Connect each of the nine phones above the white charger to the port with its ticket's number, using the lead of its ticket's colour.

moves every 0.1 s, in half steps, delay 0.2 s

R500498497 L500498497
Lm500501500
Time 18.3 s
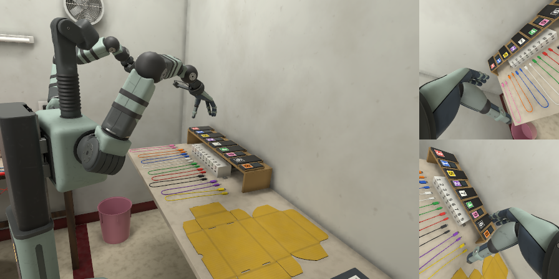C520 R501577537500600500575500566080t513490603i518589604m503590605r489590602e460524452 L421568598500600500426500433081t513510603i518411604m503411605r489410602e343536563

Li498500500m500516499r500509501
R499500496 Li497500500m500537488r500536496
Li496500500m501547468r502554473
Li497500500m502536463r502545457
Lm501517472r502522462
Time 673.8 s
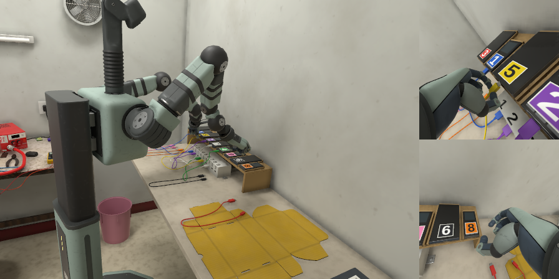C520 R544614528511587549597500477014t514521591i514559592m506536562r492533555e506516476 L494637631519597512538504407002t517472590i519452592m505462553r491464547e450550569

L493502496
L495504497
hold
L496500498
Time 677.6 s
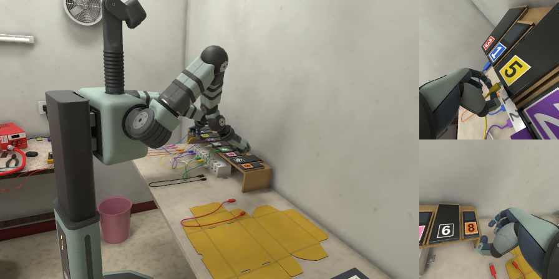C520 R544614528511587549597500477014t514521591i514559592m506536562r492533555e506516476 L492639630497600502554503416002t517472590i519452592m505462553r491464547e457573562

hold
L496498498
L498498499
hold
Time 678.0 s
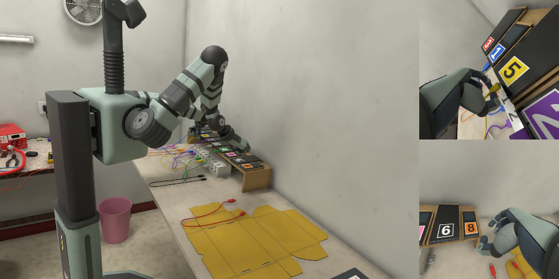C520 R544614528511587549597500477014t514521591i514559592m506536562r492533555e506516476 L493639630497600502554503416002t517472590i519452592m505462553r491464547e457574562

L498498499
hold
L500498500
hold
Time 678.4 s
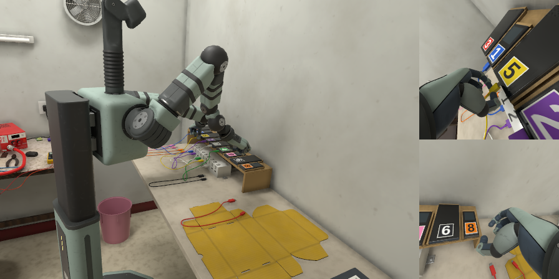C520 R544614528511587549597500477014t514521591i514559592m506536562r492533555e506516476 L493639630497600502554503416002t517472590i519452592m505462553r491464547e457575562

hold
hold
hold
L497496501499500497500t503486493i499513492
L497494501497500496500t504485492i500514491
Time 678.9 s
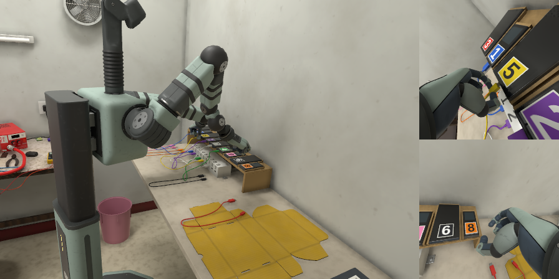C520 R544614528511587549597500477014t514521591i514559592m506536562r492533555e506516476 L493639630497600502554503416002t516472590i519452592m505462553r491464547e457575562

L497494501495500497500
L496494500493500496500
L495496502498500499500i503513492
L494496504504500502500
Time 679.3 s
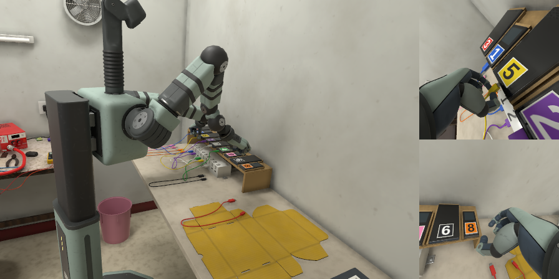C520 R544614528511587549597500477014t514521591i514559592m506536562r492533555e506516476 L493639630498600499554500416003t516472591i516452592m505462553r491464547e456574563

L496498503
L496498503499498497500
hold
L496496504
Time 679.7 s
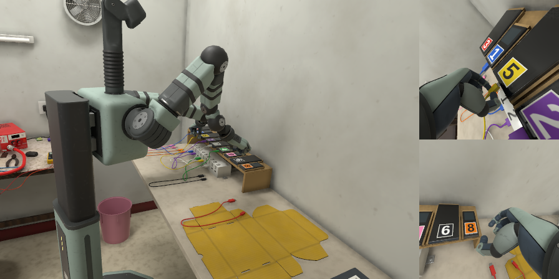C520 R544614528511587549597500477014t514521591i514559592m506536562r492533555e506516476 L493638630498600499554500416002t517472590i515453592m505462553r491464547e456574563

L496496504500500500500
hold
hold
hold
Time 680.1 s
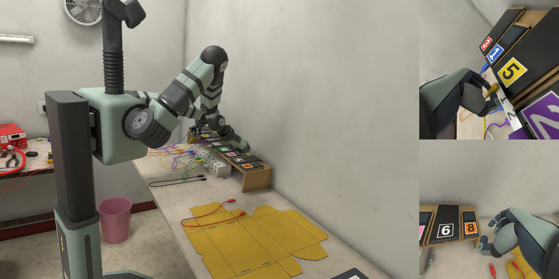C520 R544614528511587549597500477014t514521591i514559592m506536562r492533555e506516476 L494638630499600498554499416002t517472590i515453592m505462553r491464547e456574563

hold
Lt502485493i503512492
hold
L496498503505506503500
L496498500511512505500
L496498500513512504500
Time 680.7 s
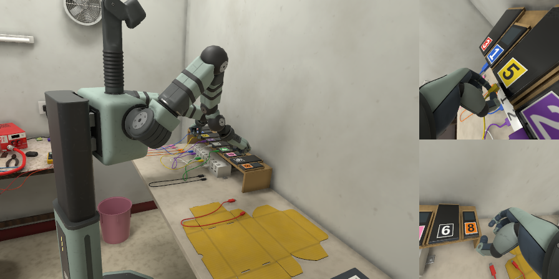C520 R544614528511587549597500477014t514521591i514559592m506536562r492533555e506517476 L494638631499600498554499416002t516472590i515453592m505462553r491464547e456574563

L496498500512512504500
L496498500511512505500
L496498500511510505500
L498498499507506504500
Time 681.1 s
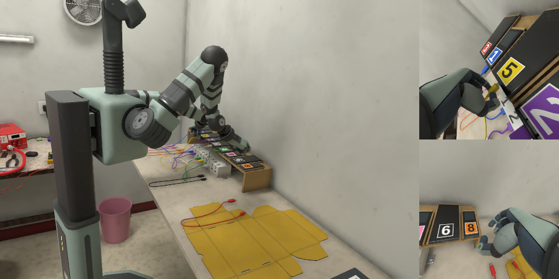C520 R544614528511587549597500477014t514521591i514559592m506536562r492533555e506516476 L493639631495600507546508412001t516471590i515453592m505462553r491464547e457571561

L498496499
hold
hold
hold
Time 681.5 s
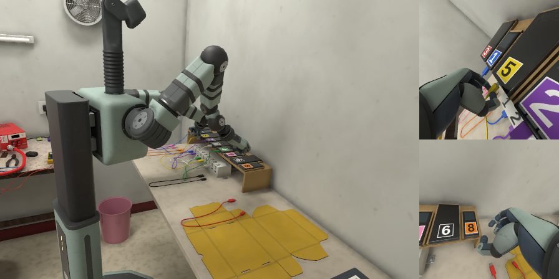C520 R544614528511587549597500477014t514521591i514559592m506536562r492533555e506516476 L493639631493599512541514410001t516471590i515453592m505462553r491464547e458570560

L496498500
hold
L495498497
L495500497
Lt501487493i503513490
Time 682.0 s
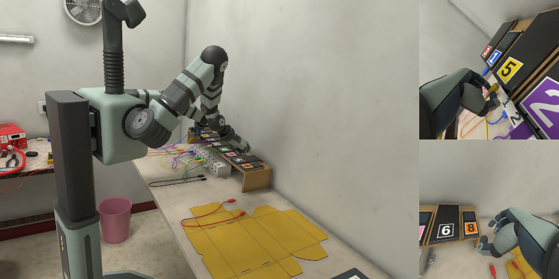C520 R544614528511587549597500477014t514521591i514559592m506536562r492533555e506516476 L493639631493599512541514410001t516471590i515453592m505462553r491464547e458569560

L494498499
hold
hold
hold
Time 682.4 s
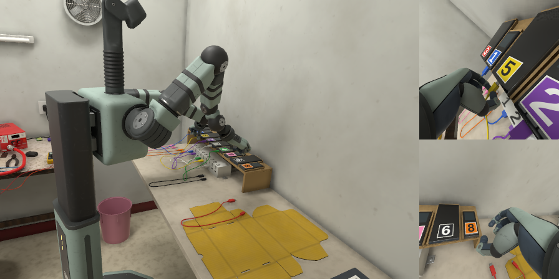C520 R544614528511587549597500477014t514521591i514559592m506536562r492533555e506516476 L493639631493599512541514410001t517471590i515453592m505462553r491464547e458569560

hold
L495498497498504504500
L495496497497506505500
L494496499496508507500
L494496499498508508500
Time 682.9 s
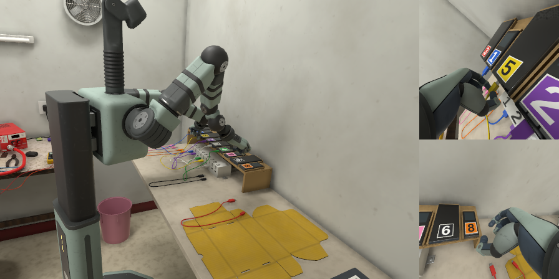C520 R544614528511587549597500477014t514521591i514559592m506536562r492533555e506516476 L493639631491599511540514409001t517471590i516452592m505462553r491464547e458569560

L496498496
L496500494
hold
hold
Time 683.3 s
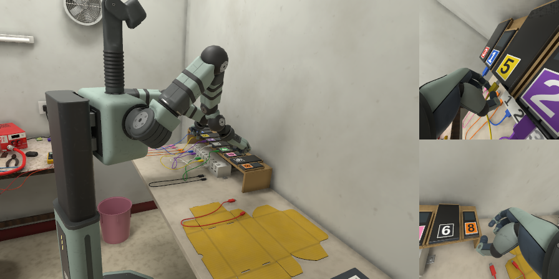C520 R544614528511587549597500477014t514521591i514559592m506536562r492533555e506516476 L492639631488599511535514407001t517471590i516452592m505462553r491464547e458568560

L496498498
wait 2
L496498498t500487494i503514490
L499498497
hold
L498498499
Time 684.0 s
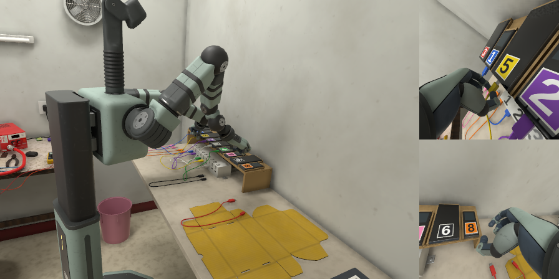C520 R544614528511587549597500477014t514521591i514559592m506536562r492533555e506516476 L493639630488599511535514408001t517471590i516452592m505462553r491464547e458569560

hold
L500498500
hold
L500498500
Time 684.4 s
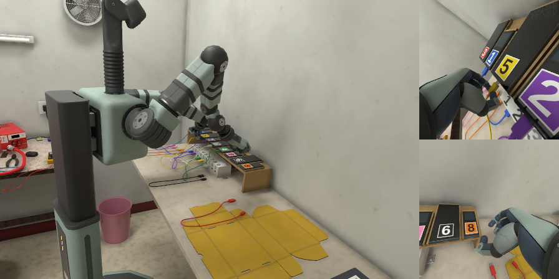C520 R544614528511587549597500477014t514521591i514559592m506536562r492533555e506516476 L493639631488599511535514408001t517471590i515452592m505462553r491464547e458570560

L500498500
hold
L500498500
hold
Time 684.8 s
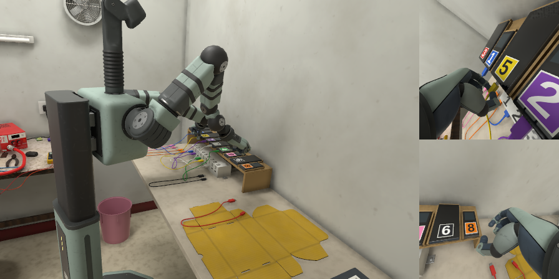C520 R544614528511587549597500477014t514521591i514559592m506536562r492533555e506516476 L493639631488599510535514408001t516471590i515452592m505462553r491464547e458571559

Lt500488494
hold
hold
L497500496
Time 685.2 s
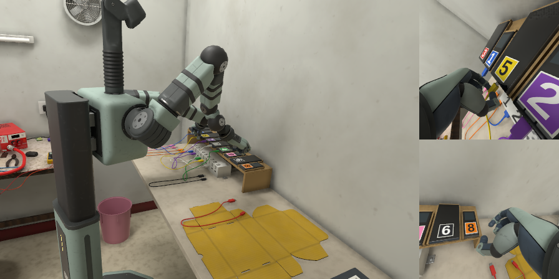C520 R544614528511587549597500477014t514521591i514559592m506536562r492533555e506516476 L493639631488599511535514408001t516471590i515452592m505462553r491464547e458571559

L496500496
L494498495
L494496495
hold
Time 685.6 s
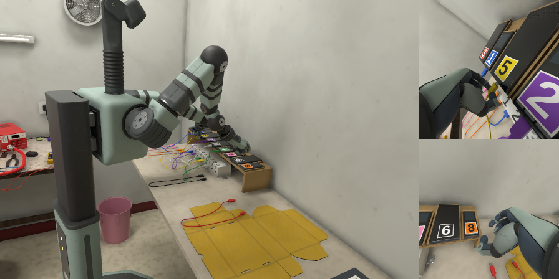C520 R544614528511587549597500477014t514521591i514559592m506536562r492533555e506516476 L493639631488599511535514408001t516471590i515452592m505462553r491464547e458571559

hold
hold
L498498499
L498498499
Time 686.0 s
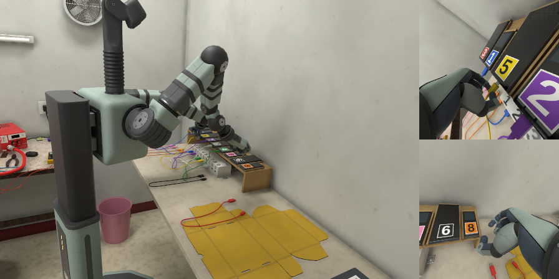C520 R544614528511587549597500477014t514521591i514559592m506536562r492533555e506516476 L493638630488599511535514408001t516471590i515452592m505462553r491464547e458569559

L498498499
L500496500
hold
hold
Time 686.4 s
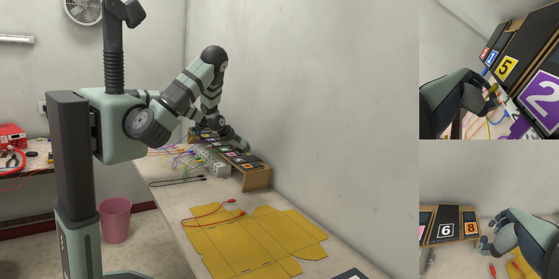C520 R544614528511587549597500477014t514521591i514559592m506536562r492533555e506516476 L494638630488599510535514408001t515471590i515452592m505462553r491464547e458570559

hold
hold
hold
L496498498500498500500
L495498497500494500500
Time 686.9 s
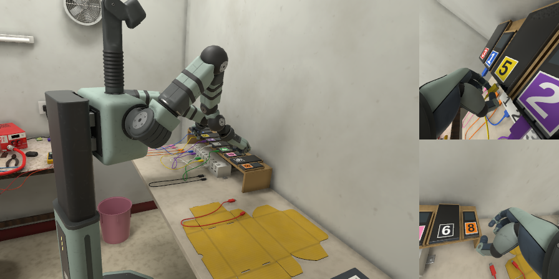C520 R544614528511587549597500477014t514521591i514559592m506536562r492533555e506516476 L494638631488599511535514408001t515471590i515452592m505462553r491464547e458571559

L493498496500492500500
L493498496500490500500
L493498496501488498500
L493500496502490496500
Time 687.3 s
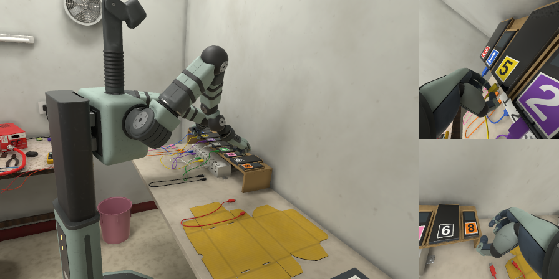C520 R544615528511587549597500477014t514521591i514559592m506536562r492533555e506516476 L494638630487599510539514409001t515471590i515452592m505462553r491464547e458573559

L493498496t501488495i504515489
hold
hold
hold
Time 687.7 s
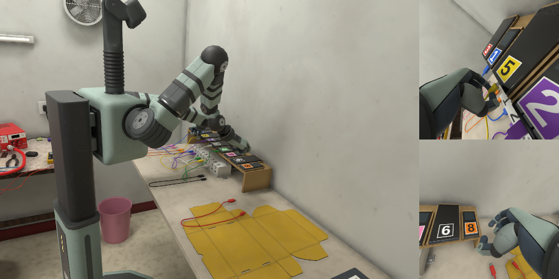C520 R544614528511587549597500477014t514521591i514559592m506536562r492533555e506516476 L493638630488599510545514412001t515471590i515452592m505462553r491464547e458576559

hold
hold
L496498500498500499500
L495498502496500498500
L496498500496500498500
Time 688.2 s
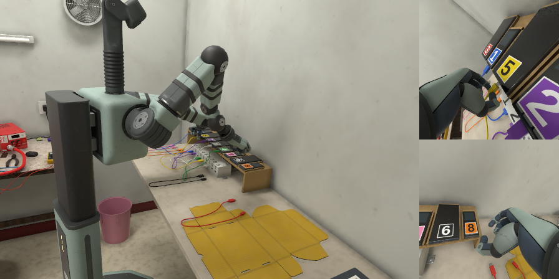C520 R544614528511587549597500477014t514521591i514559592m506536562r492533555e506516476 L493638630488599510545514412001t515471590i515452592m505462553r491464547e458576559

L496498500496500498500
L497498501
L498498499
L498500499
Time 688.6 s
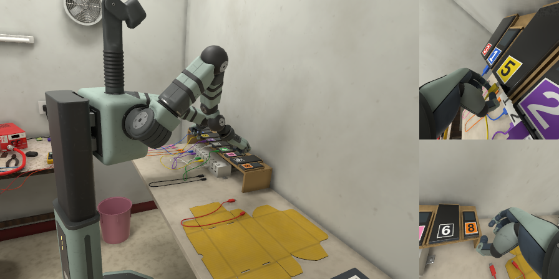C520 R544614528511587549597500477014t514521591i514559592m506536562r492533555e506516476 L493638630489599507545512411001t515471590i515452592m505462553r491464547e458576560

L500498500
hold
hold
hold
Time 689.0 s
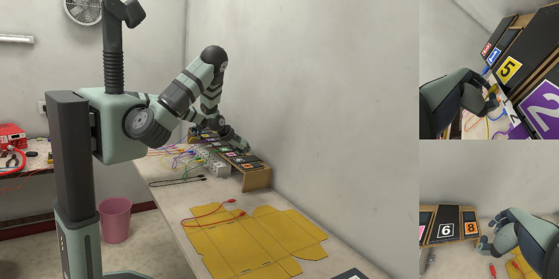C520 R544614528511587549597500477014t514521591i514559592m506536562r492533555e506516476 L493639631489599507545511411001t515471590i515452592m505462553r491464547e458577560

hold
L497498496
L496498496
L494498495
L493498496
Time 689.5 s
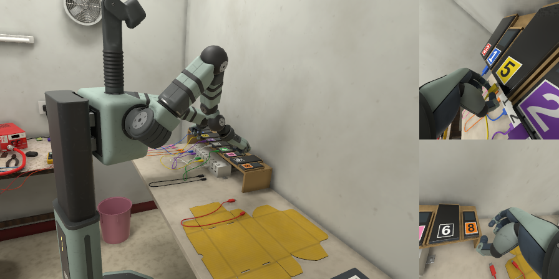C520 R544614528511587549597500477014t514521591i514559592m506536562r492533555e506516476 L493639631489599507545511411001t515471590i515452592m505462553r491464547e458577560

hold
hold
L494500499
hold
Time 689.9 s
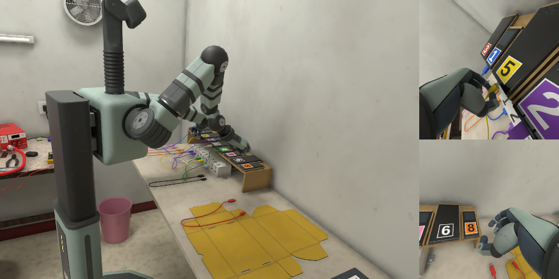C520 R544614528511587549597500477014t514521591i514559592m506536562r492533555e506516476 L493639630489599507545511411001t515471590i515452592m505462553r491464547e458575560

hold
hold
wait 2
L496498500498500504500
L494498499496500509500
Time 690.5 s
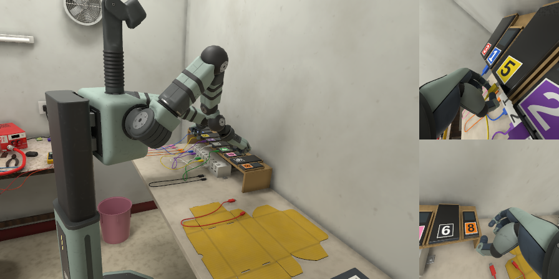C520 R544614528511587549597500477014t514521591i514559592m506536562r492533555e506516476 L493639631489599507545511411001t515471590i515452592m505462553r491464547e458576560

L495500497
L496500500
L497498501
L498498499
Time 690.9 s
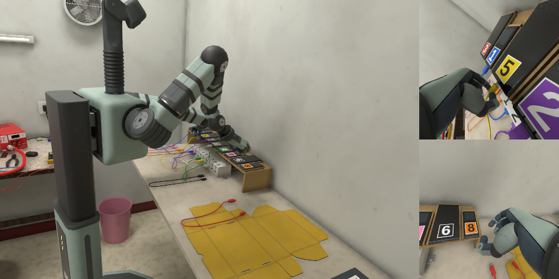C520 R544614528511587549597500477014t514521591i514559592m506536562r492533555e506516476 L493639631485599505544511411001t515471590i515452592m505462553r491464547e457578560

hold
L499498497
L500498496
hold
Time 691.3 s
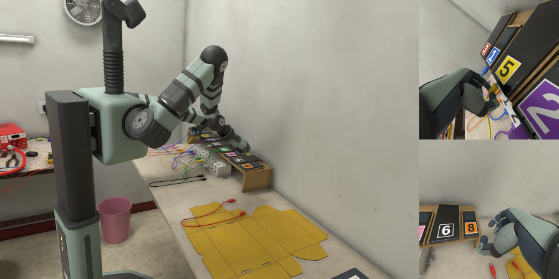C520 R544614528511587549597500477014t514521591i514559592m506536562r492533555e506516476 L493639631485599505544511411001t515471590i515452592m505462553r491464547e457579560

L498498495500500500500
hold
hold
L498498499
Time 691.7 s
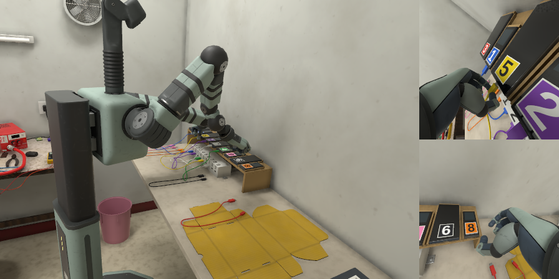C520 R544614528511587549597500477014t514521591i514559592m506536562r492533555e506516476 L494639630485599505545511411001t515471590i515452592m505462553r491464547e457579560

L497498501
L497498501
hold
hold
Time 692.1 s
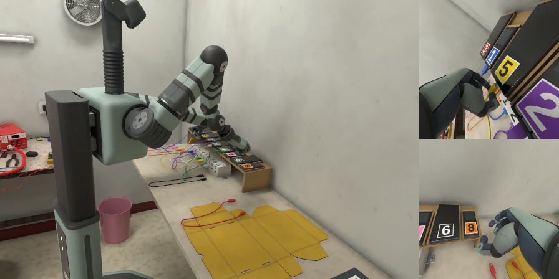C520 R544614528511587549597500477014t514521591i514559592m506536562r492533555e506516476 L494639630485599505545511411001t515471590i515452592m505462553r491464547e457580560

L498498499
hold
hold
hold
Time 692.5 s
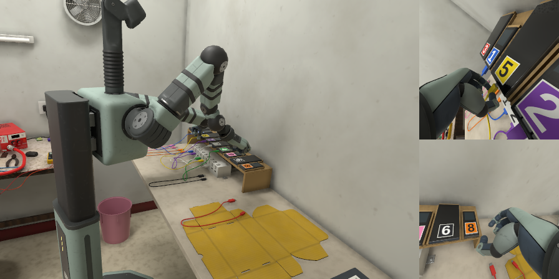C520 R544614528511587549597500477014t514521591i514559592m506536562r492533555e506516476 L494639631485599505545511411001t514471590i515452592m505462553r491464547e457580560

L498496499498500499500i504515488
L498496499496500498500
L498496499495500497500
L498496499495500497500
L500496500
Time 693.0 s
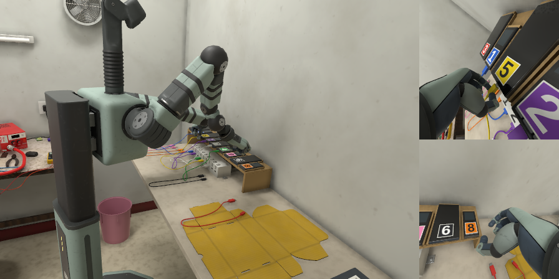C520 R544614528511587549597500477014t514521591i514559592m506536562r492533555e506516476 L494638631485599504545510411001t514471590i515452592m505462553r491464547e457579561

L501496498502502501500
L501496498504502502500
L501498498500500500500
L501498498
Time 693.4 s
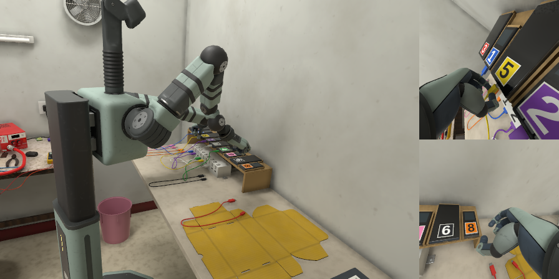C520 R544614528511587549597500477014t514521591i514559592m506536562r492533555e506516476 L494638631486599502545508411001t514471590i515452592m505462553r491464547e457579561

L500498500
hold
hold
Lt504488496
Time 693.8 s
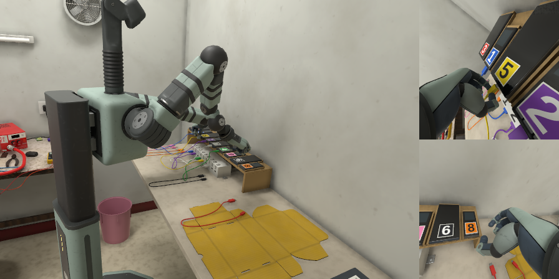C520 R544614528511587549597500477014t514521591i514559592m506536562r492533555e506517476 L494638631486599502545508411001t513471590i515452592m505462553r491464547e456580561

hold
hold
hold
L498498499503496499500
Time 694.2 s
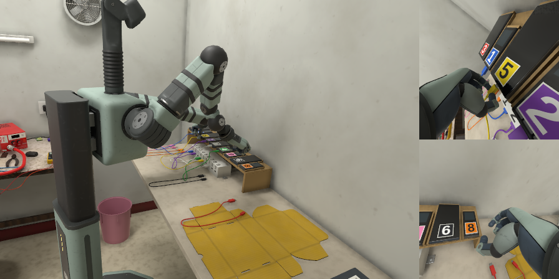C520 R544614528511587549597500477014t514521591i514559592m506536562r492533555e506517476 L494638631486599502545508411002t513471590i515452592m505462553r491464547e456580562

L497498496506490501500
L497498496505488503500
L496496498505486503500
L497498501505484503500
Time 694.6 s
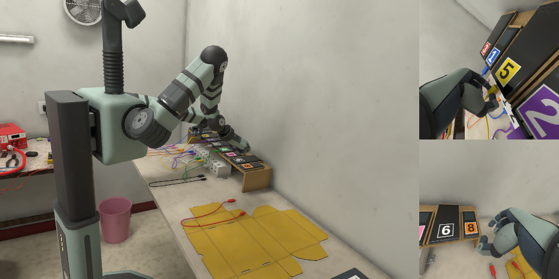C520 R544614528511587549597500477014t514521591i514559592m506536562r492533555e506517476 L494638631486599503548510413002t514472591i515453592m505462553r491464547e456581561

L496498500505484503500
L494498499505492503500t505486494
L496496500502502501500e507490490
L497496501498506499500
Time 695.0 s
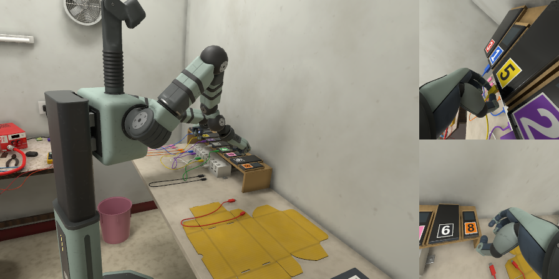C520 R544614528511587549597500477014t514521591i514559592m506536562r492533555e506517476 L494638631483598505556514418002t513472591i515453591m505462553r491464547e453585565

L498496499499506497500
L498498499499504497500
hold
L496496503
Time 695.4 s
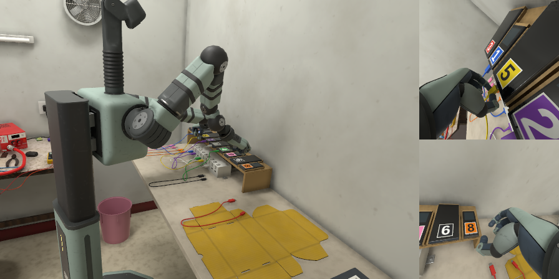C520 R544614528511587549597500477014t514521591i514559592m506536562r492533555e506517476 L494638631483598506555515418002t513473591i516453591m505462553r491464547e455583563

hold
hold
Lt504485493i503514490
L497496501501500498500
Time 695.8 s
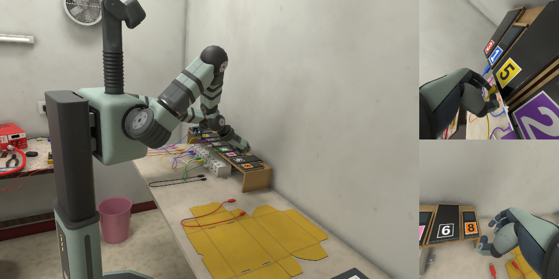C520 R544614528511587549597500477014t514521591i514559592m506536562r492533555e506517476 L494638631483598505554514417002t514473591i516453591m505462553r491464547e455582563

L497496501503502490500
L496496500504504484500
L496496498505504480500
L494496499506504479500
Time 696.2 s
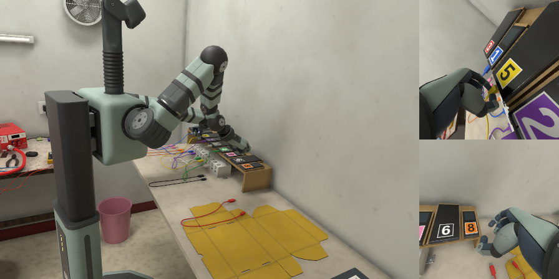C520 R544614528511587549597500477014t514521591i514559592m506536562r492533555e506517476 L494638631486599506554513417002t513472591i516453591m505462553r491464547e457580561

L494496499507506477500
L496496500507504477500
L496494498508504479500e487456518
L496494498506502483500
